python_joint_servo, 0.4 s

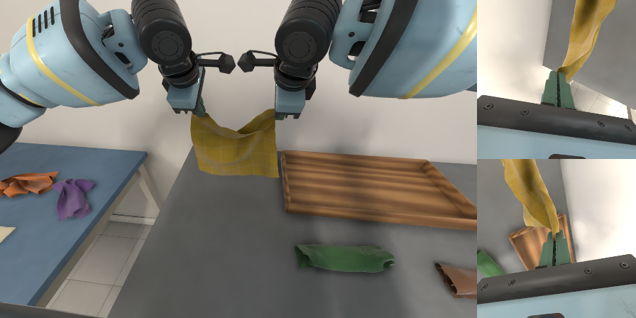R joints 135 18 -94 90 83 -83 -18, 578 -42 309, 52 1 -85, 85 1 52, 2. L joints 122 35 -78 100 74 -93 -27, 577 157 305, 52 0 -85, -85 0 -52, 2. Torso joints 451. Base. Head 7 41. Camera 170 10 514, 74 9 -66, 12 -99 0
right.servo_j([2.354, 0.316, -1.642, 1.574, 1.443, -1.446, -0.313])
right.gripper.move(0.002)
left.servo_j([2.134, 0.604, -1.358, 1.744, 1.285, -1.630, -0.466])
left.gripper.move(0.002)
torso.move(0.451)
base.move(0.000, 0.000, 0.000)
head.move(0.121, 0.722)

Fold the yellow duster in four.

right.servo_j([2.354, 0.316, -1.642, 1.575, 1.442, -1.445, -0.312])
right.gripper.move(0.003)
left.servo_j([2.134, 0.605, -1.358, 1.745, 1.284, -1.630, -0.466])
left.gripper.move(0.003)
